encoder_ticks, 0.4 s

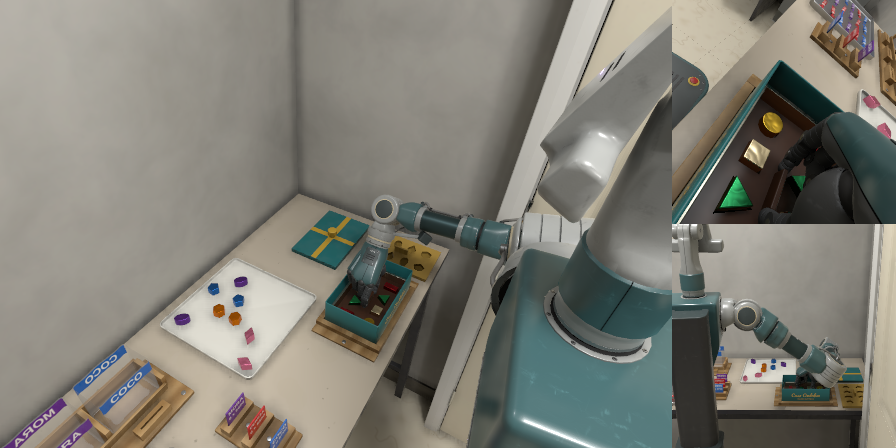R joints -12 53 9 87 90 -87 -95, 345 -399 839, -1 -1 -100, 10 99 -1, 22, tips 16 21 124, 15 71 125, 7 45 63, -10 43 56, -22 41 51. Torso joints 786. Base. Camera 170 287 1628, 29 -72 -63, -92 -40 4
1913,2648,2155,3037,3071,1064,964,22,16,21,124,15,71,125,7,45,63,-10,43,56,-22,41,51,786,0,0,2048

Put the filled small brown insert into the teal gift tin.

1913,2647,2155,3036,3071,1065,962,23,16,19,124,15,72,126,7,44,64,-11,42,56,-22,41,51,786,0,0,2048
